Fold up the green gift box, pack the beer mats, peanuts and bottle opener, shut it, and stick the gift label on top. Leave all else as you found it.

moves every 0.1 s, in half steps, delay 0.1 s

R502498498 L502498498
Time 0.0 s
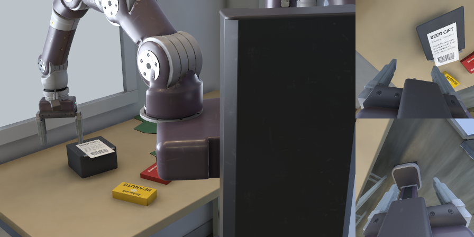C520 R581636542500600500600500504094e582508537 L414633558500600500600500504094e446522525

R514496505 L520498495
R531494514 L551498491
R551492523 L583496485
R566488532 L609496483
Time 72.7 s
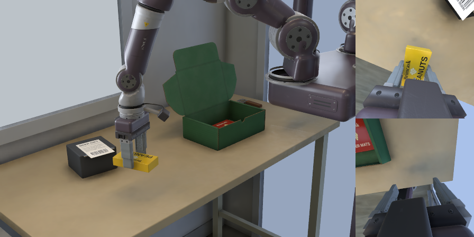C520 R602628653499600502569500572094e609502643 L469635534500600500544500590054e501515535

L564496608500512498500
L566500610500512498500
L567500610502512500500
L567500610502512500500
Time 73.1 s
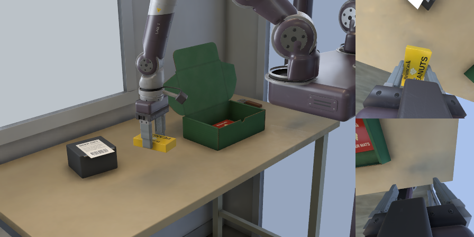C520 R602628653499600501569500572094e609502643 L481633556500600499551501586054e507510551

L567500610502512498500
L566500610502512498500
L565500612502512498500
L566500610502512500500
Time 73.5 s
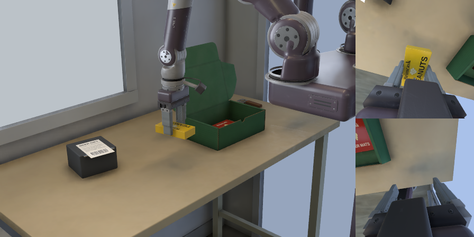C520 R602628653499600502569500572094e609502643 L495633580500600499558501581054e515509569

L566500610502512500500
L566500610502512498500
L566500610502512498500
L566502610502512500500
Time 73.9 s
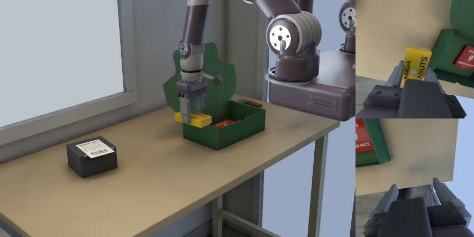C520 R602628653499600501569500572094e609502643 L509633604500600499565501576054e527511584

L560516606502510500500
L554534595502510498500
L534558568
L514576537502504498500
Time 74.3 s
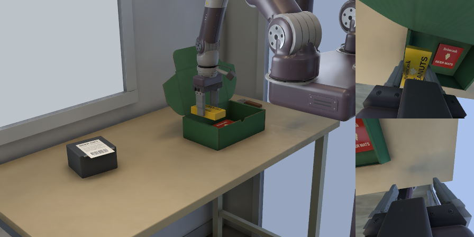C520 R602628653499600501569500572094e609502643 L522637626499600499571501571054e538518597

L501588516
L498586506
L498564500
L500534500
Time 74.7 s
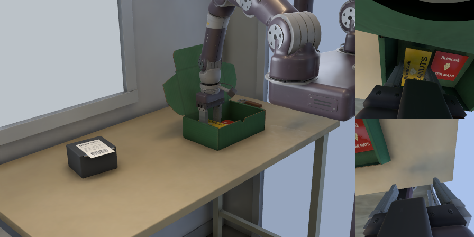C520 R602628653499600501569500572094e609502643 L524655632500600499572500569054e537535604

L500516498
L500506498502500502512
hold
L500500498500500500500
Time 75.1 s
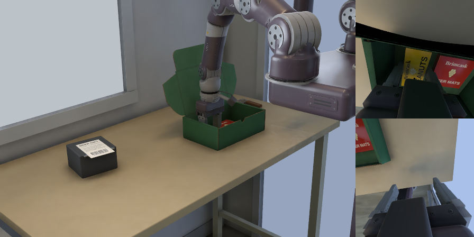C520 R602628653499600501569500572094e609502643 L524660632500600500572500569066e537539605

L500500498
L500496498
L500486498
L502470498
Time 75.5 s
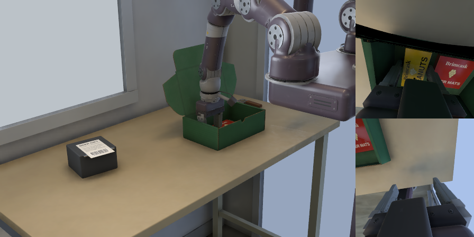C520 R602628653499600501569500572094e609502643 L524660632500600500572500569066e537539605

L506436492
L509406485500500500528
L504396468
L495404448
